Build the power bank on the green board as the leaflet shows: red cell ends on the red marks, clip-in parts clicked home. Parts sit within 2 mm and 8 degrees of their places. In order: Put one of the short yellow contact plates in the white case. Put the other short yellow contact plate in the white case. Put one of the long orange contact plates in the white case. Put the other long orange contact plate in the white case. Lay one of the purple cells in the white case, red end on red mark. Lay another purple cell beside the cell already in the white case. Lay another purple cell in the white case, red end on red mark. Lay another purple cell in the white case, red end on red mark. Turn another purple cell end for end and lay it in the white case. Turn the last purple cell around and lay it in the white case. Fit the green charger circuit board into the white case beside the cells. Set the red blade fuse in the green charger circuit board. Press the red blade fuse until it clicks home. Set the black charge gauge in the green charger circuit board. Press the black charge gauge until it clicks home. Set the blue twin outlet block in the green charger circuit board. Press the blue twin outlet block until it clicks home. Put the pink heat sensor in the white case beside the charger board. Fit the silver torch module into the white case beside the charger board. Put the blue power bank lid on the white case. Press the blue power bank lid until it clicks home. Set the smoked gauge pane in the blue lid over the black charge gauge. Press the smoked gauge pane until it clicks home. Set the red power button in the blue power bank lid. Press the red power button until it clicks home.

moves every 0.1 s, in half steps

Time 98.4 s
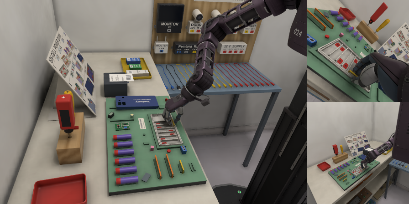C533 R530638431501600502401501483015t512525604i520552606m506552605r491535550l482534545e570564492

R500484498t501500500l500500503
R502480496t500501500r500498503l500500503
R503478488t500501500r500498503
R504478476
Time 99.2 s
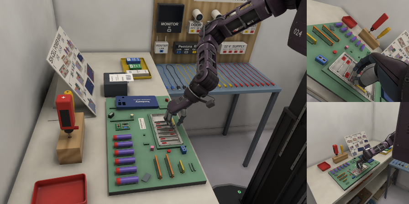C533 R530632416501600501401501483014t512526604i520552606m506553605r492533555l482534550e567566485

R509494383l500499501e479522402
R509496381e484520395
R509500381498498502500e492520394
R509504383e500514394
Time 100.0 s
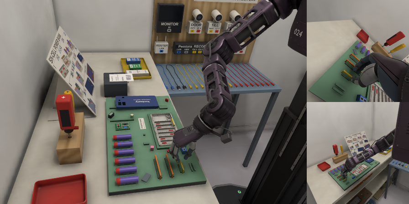C533 R533634377500600501402500482014t512526604i520552606m506553605r492534555l482533550e565571448

R504512482
hold
R502500500
R500500500
hold
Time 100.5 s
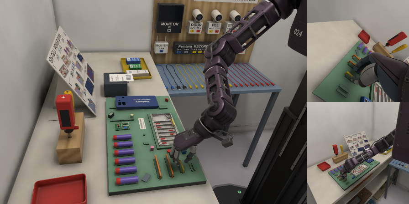C533 R533635376500600500402500482014t512526604i520552606m506553605r492534555l482533550e566572445

hold
hold
R502508500498500500500
R502518502498498500500
R502522502
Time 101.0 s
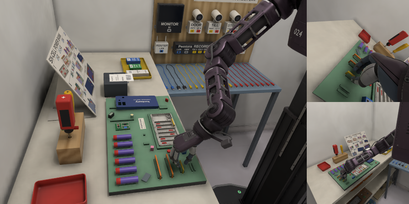C533 R533636376500600500402500482014t512526604i520552606m506553605r492534555l482533550e567572445

R502518500t500505500i500494500m500494500
R502510498
R502506498t500505500i500493500m500494500
Rt500505500i500493500m499494500
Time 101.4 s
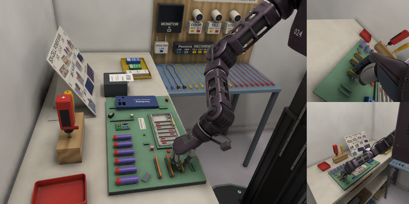C533 R533639376500600500402500481003t513531605i520546606m506546606r492534555l482533550e568573445

Rt500504500m500495500
Rt500502499i499497499m500498499
Rt501507497i498497498m500498498r500500499l500500498
Rt501511496i498496498m499497497r500500497l501500498
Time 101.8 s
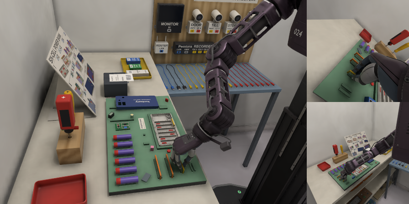C533 R533639376500600500402500482001t512531604i520544606m506545605r492534555l482533550e568573445

hold
R502492500i499495498m499496498l501501498
R502482500i499494498r500500498l501500498
R500470500m500495498r500500498
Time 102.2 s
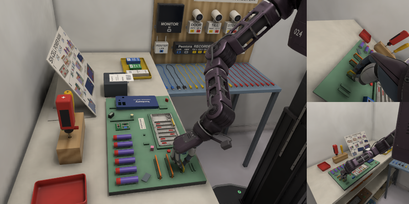C533 R533637376500600500402500481000t512532604i520544606m505545605r492534552l483533547e567573445

R500462500r500500498l500500498
R497464508e482484518
R490472519500500502500r500500498l500500498
R478482542
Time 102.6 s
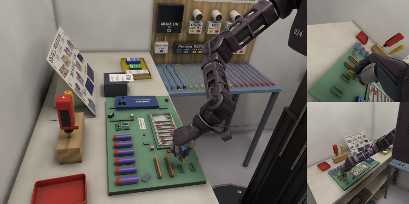C533 R532631378499600500402499482000t512532604i520544606m506545605r492534550l482533545e564570448

R468488563498500504500r500501498l500501498
R454492589499500506500
R449498599499500506500e488482588
R449504597500502504500e491480579
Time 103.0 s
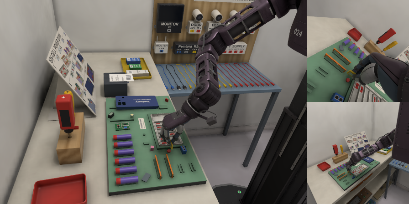C533 R524630393496600499402496482000t512532604i520544606m506545605r492534548l482534544e562568462

R458508582500502504500r500501499l500501499e496484565
R471512557e504492542
R481516534500500504500e504498524
R493518515
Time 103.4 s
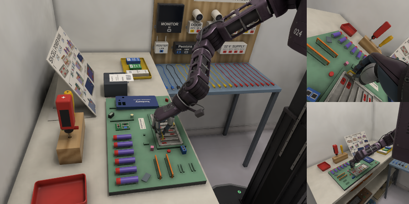C533 R517632406494600499402494482000t512532604i520544606m506545605r492535547l482535543e562566472

R498518504
R502510500
R502504498
hold
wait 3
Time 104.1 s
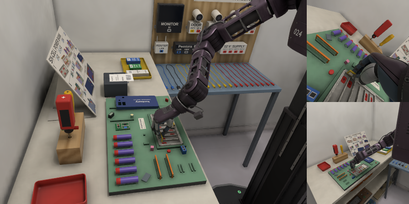C533 R517634406494600499402494482000t512532604i520544606m506545605r492535547l482535543e563567471

hold
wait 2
R503504494522508500500
R505508489542514500500
R505508487538512500500
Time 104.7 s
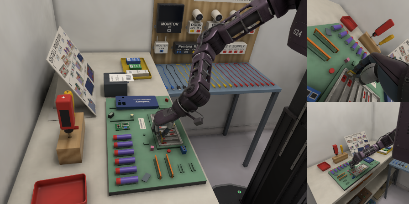C533 R517635406494599515401496487000t512532604i520544606m506545605r492535547l482535543e562568465

R503508492
R498506496
R494504499
R496504496494500499500
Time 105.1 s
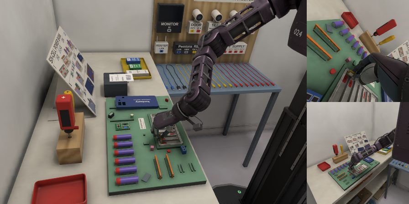C533 R516636405494598519401497488000t512532604i520544606m506545605r492535547l482535543e562568460

R498506496488500497500
R500506500480500496500
R502502504476498496500
R503502506476498496500
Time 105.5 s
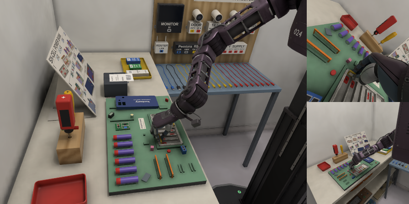C533 R516637405497600506401498488000t512532604i520544606m506545605r492535547l482535543e563569464

R503500506482498498500e501494530
R502500502490498499500
hold
R502498498498500500500
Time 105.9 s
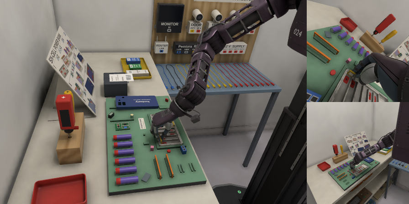C533 R516638406498600499401498487000t512532604i520544606m506545606r492535547l482535543e563568468

Rt503509497r499501499
hold
R502500500
hold
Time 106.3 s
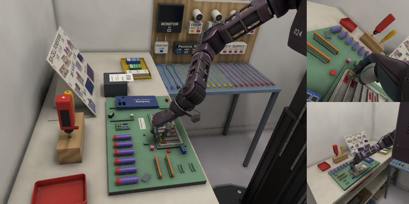C533 R516637406498600499401498487000t513532604i520544606m506545605r491536547l482535543e563568469

hold
Rt501507498i499496499m499496498
R502502498t500502499i500499499m500499499
Rt500499500i500501500m500501500
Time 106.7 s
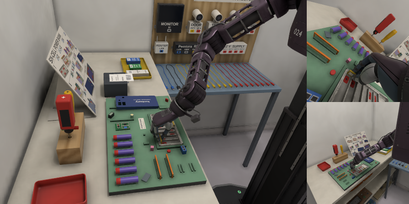C533 R516638406498600499401498487000t513531604i520544606m505545605r491536547l482535543e563568469

Rt500497500i500503500m500504500
Rt500496500i500505500m500506501
Rt500494500i500507500m500509501r500499504l500499503
R500496498t500498500m500506500r500499503
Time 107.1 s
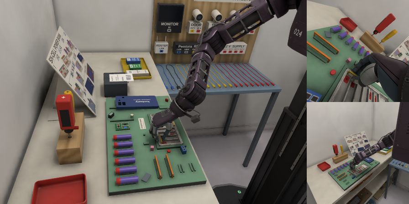C533 R516638406498600499401498487012t512526604i520550606m505552606r491535549l482535544e563568468

R502492498m500502500r500498506l501498505
R502484500r500500503l500500503
R502480498r500500503
R505476485t500499500r500500502l500500501
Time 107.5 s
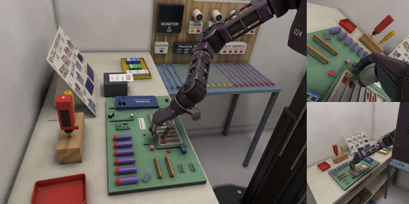C533 R516635406498600499401497487013t512527604i520552606m505552606r491535553l481534548e563567469

R509478465500498498500l500500501
R518484432502496498500
R523488405502496498500r500500501l501500501
R528496389502496498500e499506406
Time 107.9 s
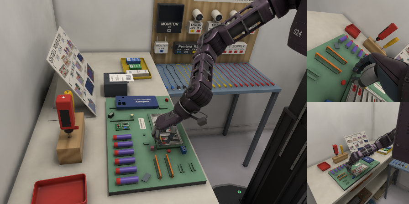C533 R520632392499600499401499485014t512526604i520552606m505552606r491534554l482534549e562568461

R528502389500494498500e505502403
R522510414r500499501e508502419
R515512444l500499501
R508510475
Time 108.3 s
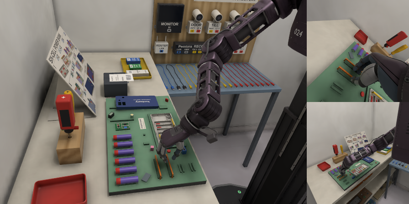C533 R523634378500600499401500483014t512526604i520552606m505552606r491533556l482533550e563568446

R505504489
hold
hold
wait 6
R500500502
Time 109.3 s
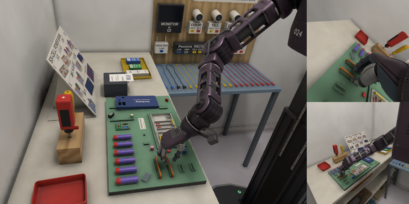C533 R523634377500600499402500483014t512526604i520552606m505552606r491533556l482533550e564569444

hold
R502498500
hold
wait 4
R502510498502498500500
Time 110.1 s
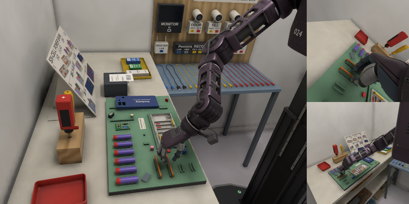C533 R523634377500600499401500483014t512526604i520552606m505552606r491533556l482533550e564569444

R502520498
R502524498502498500500
R502520498t500505500i499494500m500494500
R502514498
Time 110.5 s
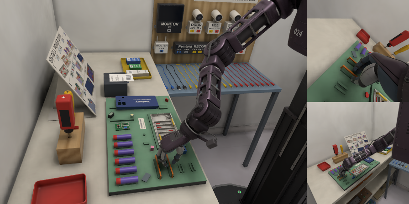C533 R523638377500600500402500482012t512526604i520551606m505551606r491533556l482533550e565570442

R502508500t500505500i500493499m500494499
Rt500505500i500493499m500494499
Rt500504500m500495500
Rt500502500i499499500m500499500
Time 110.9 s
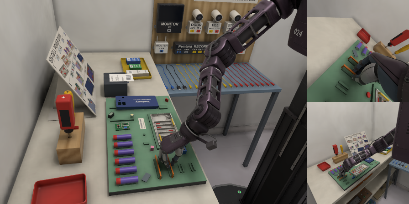C533 R523639377500600500402500482001t512530605i520544606m505545606r491533556l482533550e565570442

Rt501507497i499498498m500499498r500501499l500500499
Rt501510496i499497498m499497497r500500497l501500498
Ri499496498
R502492500i499494498m499495498l501501498
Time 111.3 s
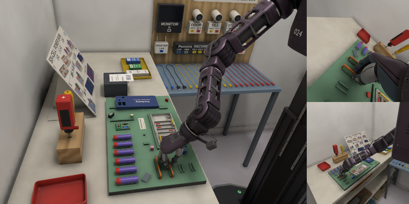C533 R523639377500600500402500482000t513532604i520545605m505545605r491533553l482533548e565570442

R502482498m500495498r500500498l501500498
R502468498r500500498
R502462500r500500498l500500498
R503464508
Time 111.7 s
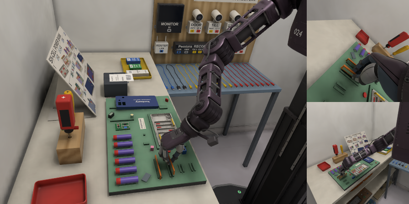C533 R523634377500600500402500482000t512532604i520544605m505545605r492533551l483533546e564569444

R506472520t501509497r500500498l500500498
R512480541500500502500
R518484559r500501498l500501498e493498569
R524490580500500504500e496498589
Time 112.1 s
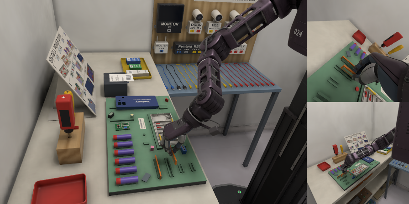C533 R525630384499600500402499482000t512532604i520544605m505545605r492533549l482533544e562569453

R527496594500500504500e503498598
R530500602500500504500e512498605
R530504600498500504500r500501499l500501499e520496601
R527506590
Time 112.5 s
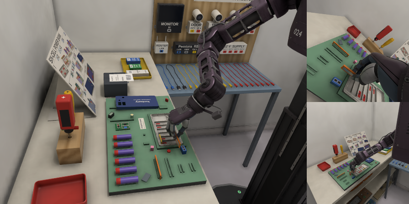C533 R530629402496600500402496482000t512532604i520544605m505545605r492534548l482534543e564568472

R523510574500500502500
R515514551500500502500
R511518531r500501499
R506520516
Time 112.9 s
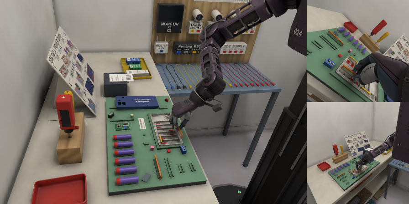C533 R533632414495600499402494482000t512532604i520544605m505545605r492535547l482535543e568568483

R503518506
R500512500
hold
hold
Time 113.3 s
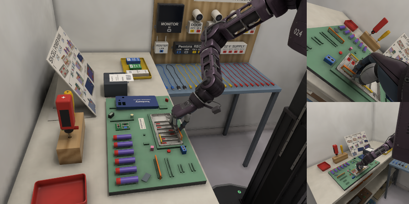C533 R533634415495600499402495482000t512532604i520544605m505545605r492536547l482535542e569568483

hold
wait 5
R497500494518502498500
R493500491534504497500
R493504489532502497500
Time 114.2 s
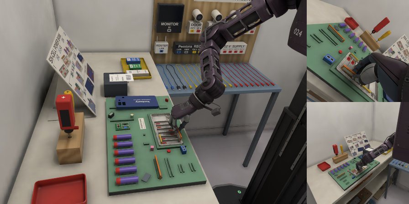C533 R533634415496599509402497482000t512532604i520544605m505545605r492536547l482535542e567569479

R497508492
R504506498e495498494
R510504501
R510504499494500501500
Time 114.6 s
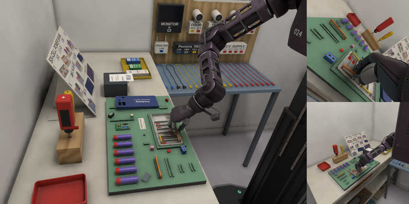C533 R532636414496599516402499482000t512532604i520544605m505545605r492536547l482535542e566569475

R508508497490502499500
R502508500484502498500
R500508502480502496500
R498504504480502496500
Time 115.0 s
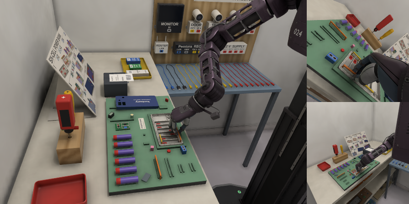C533 R533637414498600506401499484000t512532604i521544605m505544605r492536547l482535542e568569479

R498500504484502498500
R498498502490500499500
hold
R500500498
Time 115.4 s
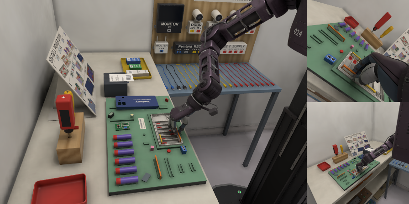C533 R533637415499600498401499484000t512532604i520544605m505544605r492536547l482535542e569569482

hold
hold
hold
Rt501505499i499497499m500498499
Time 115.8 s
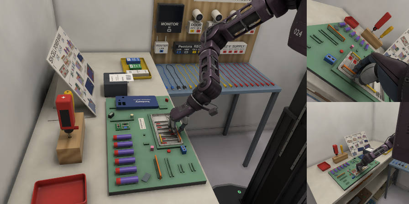C533 R533637415499600498401499484000t512532604i520544605m505544605r492536547l482535542e569569482

R502502498t499500500i500499500m500499500
Rt500498500i500502500m500502500
Rt500496500i500504500m500505500
Rt500496500i500505500m500505500
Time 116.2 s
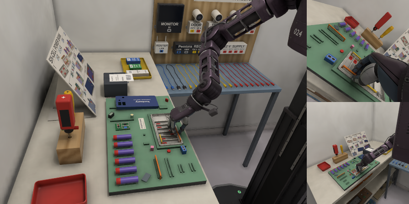C533 R533638415499600498401499484006t512528604i520547605m505548605r492536547l482535542e569569481

Rt500497500i500506500m500505500r500500501l500500501
R500496498t500499500r500500503l500499503
R500492498m500502500r500499503l501498503
R500484500r500498505l500499503
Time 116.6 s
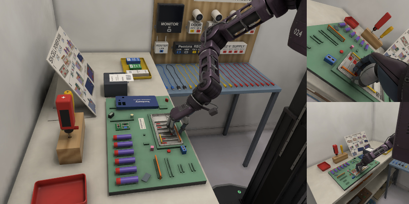C533 R533637414499600498401499484012t512527604i521551605m505551605r492535550l482533545e569569482

R502480498i499501500m500501500r500499503
R497478490t500499500m500501500r500500503l500500501
R492478477r500500503l500500501
R482480456r500500502l500500501e476494462
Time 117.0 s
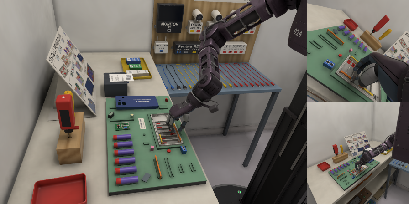C533 R531633412499600498401499484014t512526605i520552605m505552605r492534554l482533547e568568481

R472484436502500500500r500500502l500500501
R462488413r500500501l501499503
R454492400502498500500
R452496392
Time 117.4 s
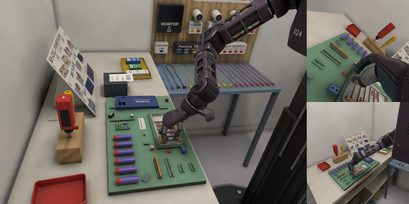C533 R524631396500600500401500483014t512526604i520552605m505553605r492534555l482532550e562568467

R450500392e485490381
R456504402e491486386
R464508417
R477514444500498500500
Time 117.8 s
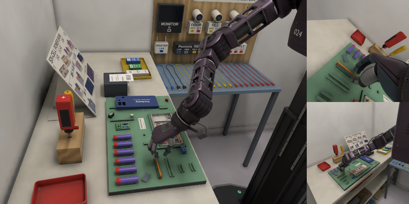C533 R515632378500600500401500483014t512526604i520552605m505553605r492534555l482532550e561566445

R485516465
R494512484
R499506492500500502500
hold
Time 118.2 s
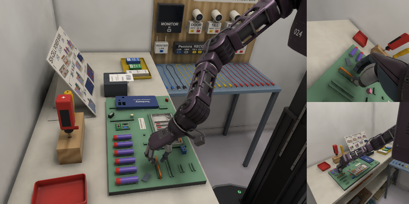C533 R514634375500600500402500482014t512526604i520552605m505553605r492534555l482532550e562566438

hold
hold
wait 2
R502508500
R504518500
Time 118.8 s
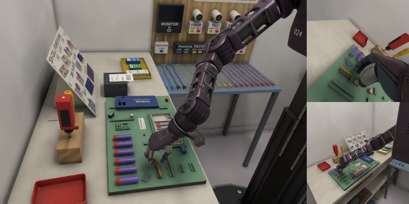C533 R514635375500600500402500482014t512526604i520552605m505553605r492534555l482532550e562566438

R504522500500498498500
R502518500t500505500i500496500m500495500
R500512500500500500500
Rt500505500i500495500m500495500
